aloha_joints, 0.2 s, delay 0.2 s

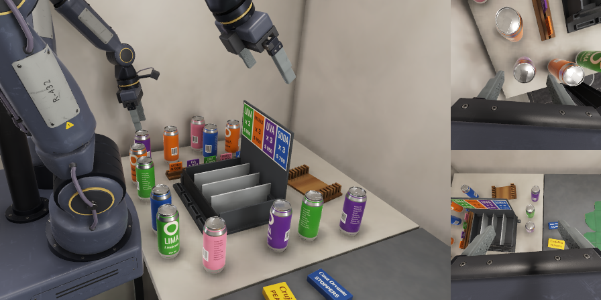R joints 13 -17 26 106 -22 56 16, 408 -236 1293, 61 -2 -79, -3 -100 0, 110. L joints 28 10 7 125 -20 32 -38, 356 314 993, 17 -10 -98, -51 -86 0, 73. Torso joints 591. Base. Camera -62 -770 1467, 52 73 -45, 83 -56 4
[0.491, 0.168, 0.122, 2.187, -0.345, 0.564, -0.670, 0.67, 0.233, -0.298, 0.449, 1.856, -0.379, 0.978, 0.271, 1.00, 0.591, 0.000, 0.000, 0.000]

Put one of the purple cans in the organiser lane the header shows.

[0.495, 0.182, 0.118, 2.182, -0.344, 0.544, -0.668, 0.67, 0.233, -0.298, 0.449, 1.856, -0.379, 0.978, 0.271, 1.00, 0.591, 0.000, 0.000, 0.000]
